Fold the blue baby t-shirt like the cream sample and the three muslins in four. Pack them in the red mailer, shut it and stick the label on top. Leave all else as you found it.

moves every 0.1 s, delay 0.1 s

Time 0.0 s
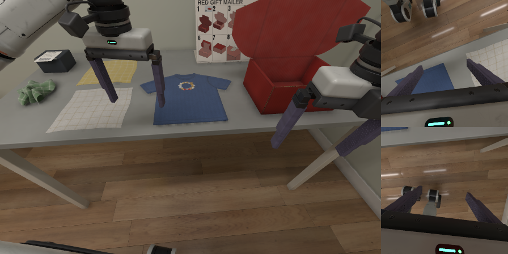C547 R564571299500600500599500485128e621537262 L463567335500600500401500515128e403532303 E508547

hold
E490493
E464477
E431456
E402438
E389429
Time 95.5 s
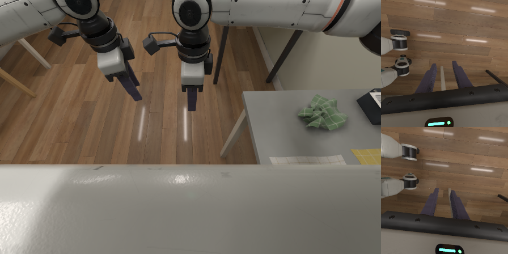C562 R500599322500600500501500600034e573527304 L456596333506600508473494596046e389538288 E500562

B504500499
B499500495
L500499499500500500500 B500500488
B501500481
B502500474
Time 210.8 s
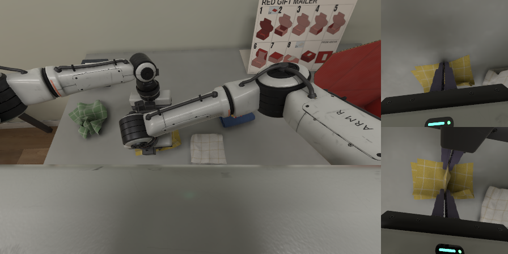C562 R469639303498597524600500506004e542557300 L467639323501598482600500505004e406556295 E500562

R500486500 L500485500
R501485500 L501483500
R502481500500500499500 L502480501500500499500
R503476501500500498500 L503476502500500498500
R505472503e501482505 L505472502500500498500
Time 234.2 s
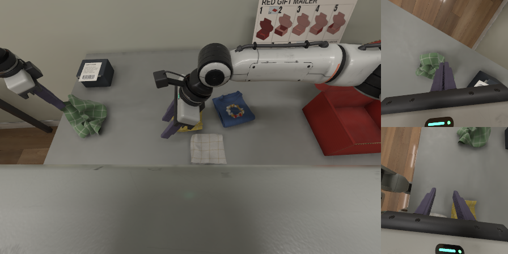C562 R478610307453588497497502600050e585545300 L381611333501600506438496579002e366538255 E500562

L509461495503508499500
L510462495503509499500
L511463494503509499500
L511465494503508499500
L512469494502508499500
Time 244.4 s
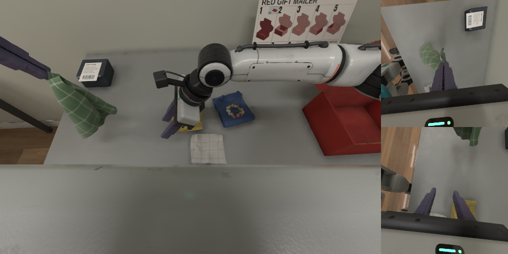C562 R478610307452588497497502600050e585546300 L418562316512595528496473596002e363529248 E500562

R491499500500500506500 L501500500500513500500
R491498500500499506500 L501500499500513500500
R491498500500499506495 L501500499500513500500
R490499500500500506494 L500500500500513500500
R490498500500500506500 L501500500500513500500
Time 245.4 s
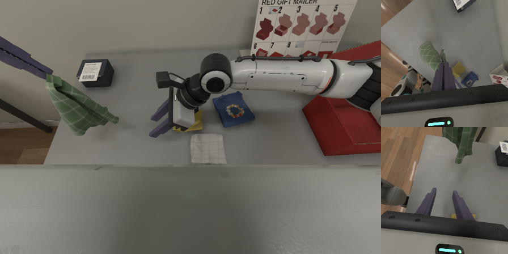C562 R469608307436577497496501600047e586552298 L419562316524595519540473588002e364529248 E500562

R490499500500500506500 L501500500500513500500
R491498500500500506497 L501500500500513500500
R491498500500499506500 L501500500500513500500
R491498500500500505493 L501501500500513500500
R490498500500500505500 L501501500500513500500
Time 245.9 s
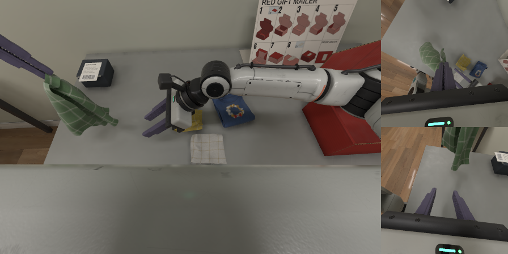C562 R464607307428570496495501600044e586557297 L420562316528595512560473575002e364530251 E500562

R491498500500500506500 L501500500500513500500
R491499500500500506500 L501500500500513500500
R491499500500500506500 L501500500500513500500
R490498500500499506503 L501500500500513500500e502497504
R491498500500500506500 L501500500500513500500
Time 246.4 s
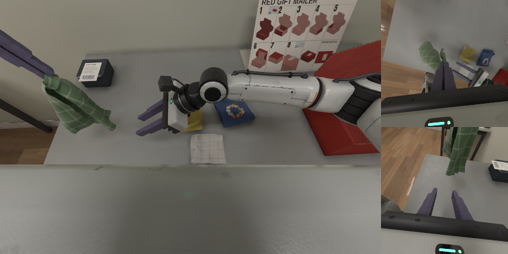C562 R459606307421562496495500600043e585561295 L420562316530595505577473558002e365530254 E500562

R491498500500500505500 L501500500500513500500
R491499500500500505497 L501500500500513500500
R491498501500500506500 L501500500500513500500
R491498501500500506500 L502500500500513500500
R491498500500500506500 L501500499500513500500
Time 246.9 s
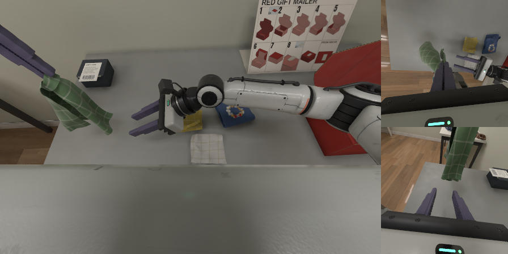C562 R454606307415553495495500600046e584565294 L421562316531595497589473537002e367530258 E500562

R492499500500500505500 L501500500500512500500
R495500500500500503500 L500500500500508500500
R498500500
hold
hold
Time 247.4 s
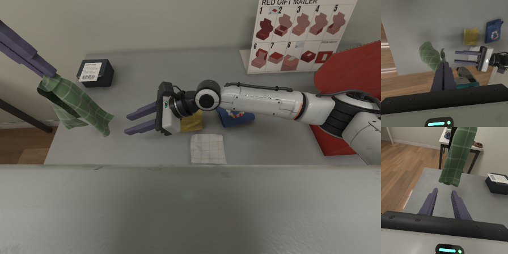C562 R450605307412547495494500600040e583569292 L421562316530595492594473522002e368530262 E500562

hold
hold
hold
hold
hold
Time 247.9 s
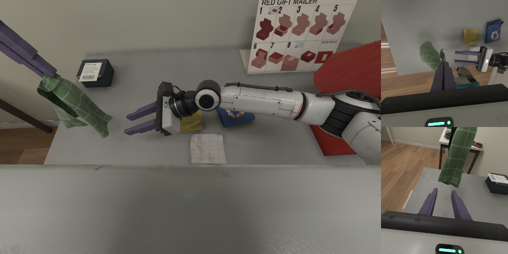C562 R450605307412547495495500600040e583569292 L421562316530595492594473522002e368530262 E500562

hold
hold
hold
hold
hold
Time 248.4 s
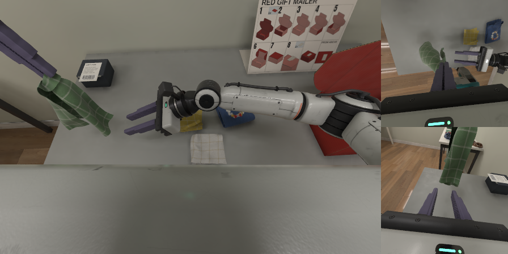C562 R450605307412547495495500600040e583569292 L421562316530595492594473522002e368530262 E500562

hold
hold
R500500501500498500500 L501501499500503500500
R500500502500495500500e496496504 L501501498500506500500
R499500503500494499500e494497504 L501500498500507500500
R499500503500494499500 L500500499500506500500
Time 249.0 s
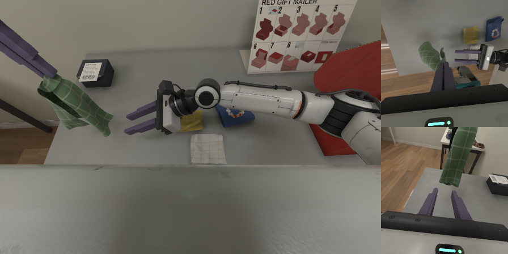C562 R450605308412547492491500600040e582568293 L422562315529595491594473518002e369530262 E500562

R499500502500495499500 L500500498500506500500
R500500502500495499500 L501501498500507500500
R500500503501495499500 L501501498500507500500
R499500503501495499500 L500500498500506500500
R499500503500495500500 L500500498500506500500
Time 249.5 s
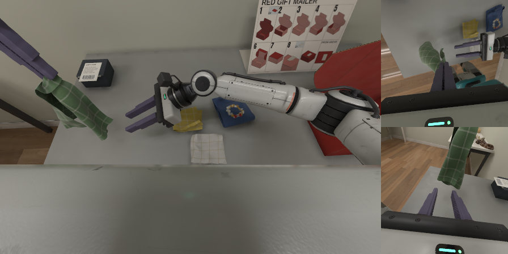C562 R450605309414549484481499598040e578568294 L422563314528595488596473506002e369530264 E500562

R500500503500495500500 L501500498500507500500
R500500502500494499500 L501500499500507500500
R499499502500494499500 L501500498500507500500
R499500503500495499500 L500501498500506500500
R499500503501495499500 L501501498500506500500
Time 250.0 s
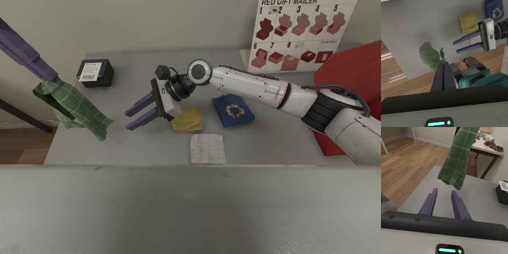C562 R450605310417550475471500596040e573569295 L422563313526595484596472494002e370531265 E500562

R500500503501495499500 L501500498500507500500
R500500503500495499500 L501500498500507500500
R500500503500495499500 L501500498500506500500
R499500503500495499500 L500500498500506500500
R499500503500495499500 L500500498500507500500
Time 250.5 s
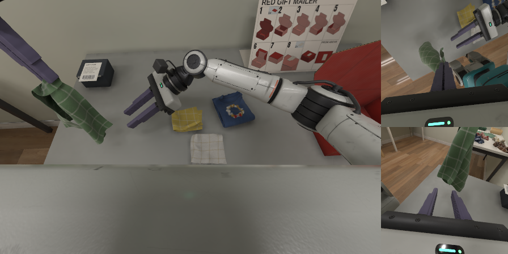C562 R449605312421551467461500592040e568568296 L423563312524595481595473483002e371531267 E500562

R499500502500495500500 L501501499500507500500e501497501
R500500503501495499500 L501501499500506500500
R500500503501494499500 L501500498500506500500
R499500503500495499500 L501500498500507500500e501496501
R499501502500495499500 L501501498500506500500
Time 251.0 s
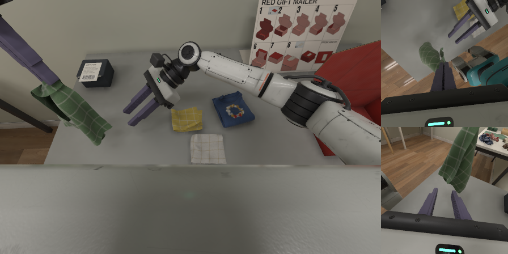C562 R449605313425552459452499588040e561566298 L423563311522595479592473471002e372530268 E500562

L500500499500504500500
L500500499
hold
hold
hold
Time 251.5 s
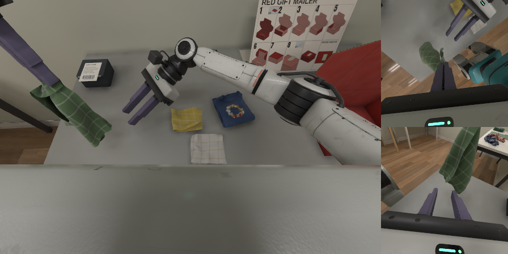C562 R449605314428553456448500585040e558565298 L423563311520595477590473466002e372529269 E500562

hold
hold
hold
hold
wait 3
R492500498
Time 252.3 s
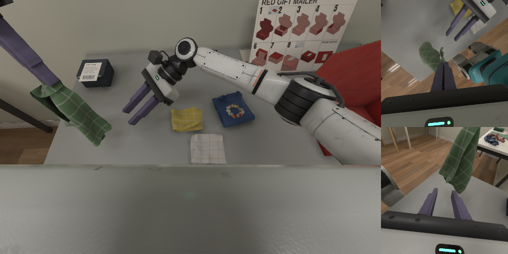C562 R449605314427553456448500585040e558565298 L423563311520595477590473466002e372529269 E500562

R485500495500500500504
R482500494e487497501
R483501495e487496501
R484500495
R486501494
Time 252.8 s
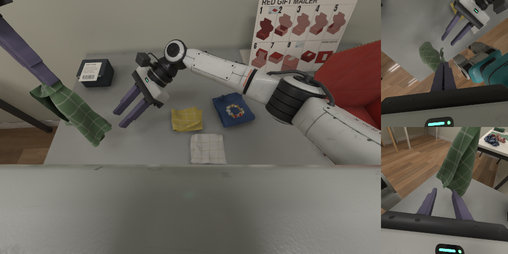C562 R440605311428553456448500585044e551564298 L423563311520595477590473466002e372529269 E500562

R487502494
R488502495
R489504495
R489506494500500500503
R490507494
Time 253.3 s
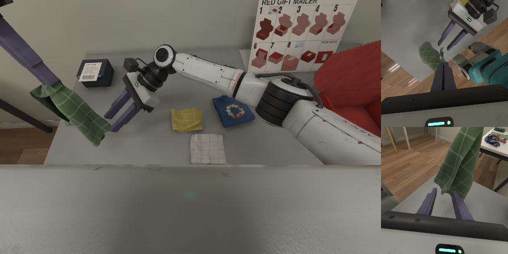C562 R434607308428553456448500585044e547564297 L423563311520595477590473466002e372529269 E500562

R491507494
R491508494
R493508494500500500495
R496505497
R499502499
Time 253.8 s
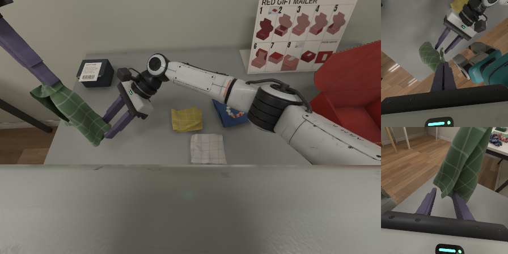C562 R430611305428553456448500585047e542566296 L423563311520595477590473466002e372529269 E500562

R500500500500500500505
R500500500500500500460
R500500500500500500460
R500500500500500500479
hold
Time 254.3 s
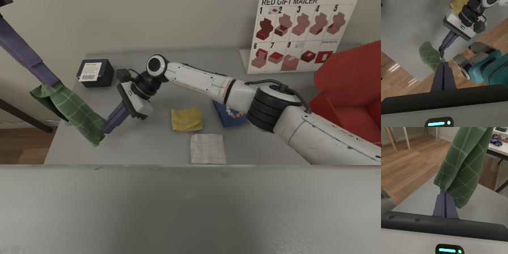C562 R430611305428553456448500585002e542566295 L423563311520595477590473466002e372529269 E500562

hold
hold
hold
hold
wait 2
R505499498500502497500 L500500497499499500500
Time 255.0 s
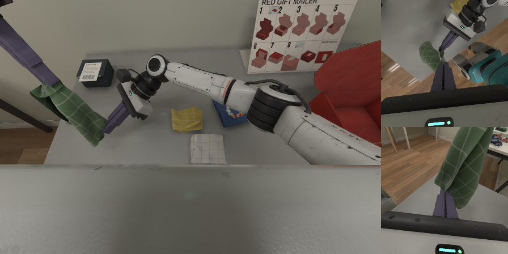C562 R430611305428553456448500585002e542566295 L423563311520595477590473466002e372529269 E500562

R510497495500503495500 L501501494498498501500
R514496494500503494500 L501501493498497501500
R515495494500502494500e518489508 L501501492498497501500
R516495494499502494500 L501501492498497501500
R517494494499503493500 L501501492498497501500
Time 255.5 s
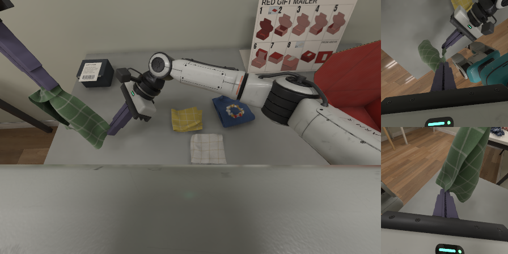C562 R437609302431561460453505588002e552563299 L424564307520595475592473471002e371529267 E500562

R518494494499503493500 L501502492498498501500
R518492494500502494500 L501502492498498501500
R518492493499502494500 L502502492498497501500
R519491494499503493500 L502502492498497501500
R519490494499503493500 L501502492497497501500
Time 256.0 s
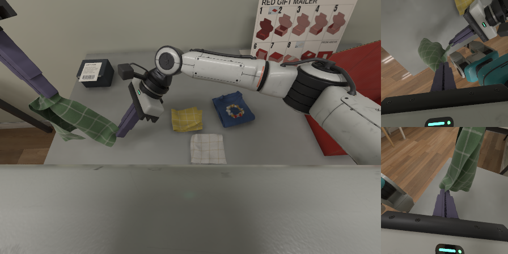C562 R446605299436568463458511590002e559558301 L424565303519594473594474476002e370530266 E500562

R519489494499502493500 L501503491497497501500
R518489494500502494500e513480505 L502503491498497501500e496497495
R518488494500503494500e513480504 L502502491498497501500
R517486493499503493500 L502502491498498501500
R516485494499503493500 L501503491498498501500
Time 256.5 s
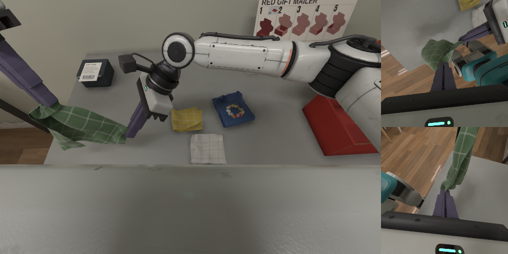C562 R457598295444575466466516593002e568547304 L425566298519593469595475483002e369529263 E500562

R516485494499503493500 L501503491498497501500
R515485493499502494500 L502503491498497501500
R514485493500502494500 L502504490498497501500
R513485493500503493500 L502504490498497501500
R512485493499503493500 L502504490498497501500
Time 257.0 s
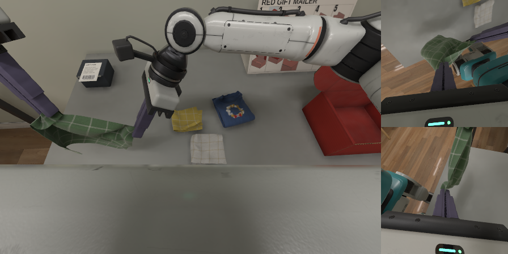C562 R464591292451581468473520594002e572539304 L426568293519593468597476489002e368530261 E500562

R511485493499503494500 L502505490498497501500
R510486492499503494500 L502505490497497501500
R509487492500503493500 L502505489497498501500
R507488492500502493500e497479500 L502505489498497501500
R507488491499502493500e495482500 L502505489498497501500
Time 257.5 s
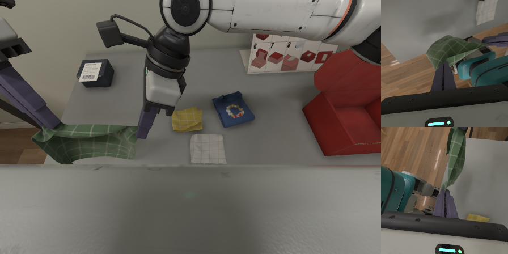C562 R469583288459586471481523595002e572530305 L427571287519592464597478495002e367530258 E500562

R506489491499503493500e494486500 L502506489498497501500
R506491491499503494500e496484499 L503506489498497501500
R505492491500503494500e495486499 L502507489498497501500
R505493490500503493500e493487499 L502506489498497501500
R505495490500503493500 L502506489498497501500
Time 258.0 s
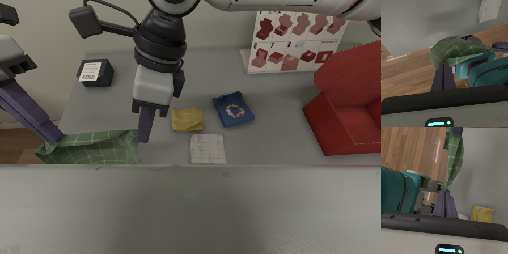C562 R473577283468591472489526596002e570521304 L429574281519591462598479501002e365531254 E500562

R504496491499503494500 L502507489498498501500
R503498494
L500501498
R501500500500500500500 L500500500
hold
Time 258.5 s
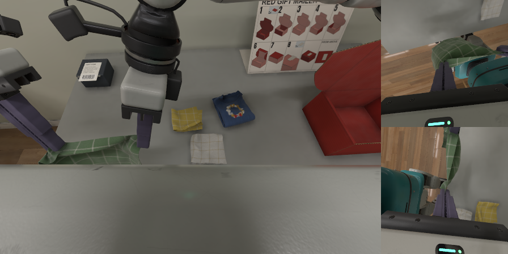C562 R474576280474592472494527596002e567517304 L429576278520590461598480504002e365531252 E500562

hold
hold
hold
hold
hold
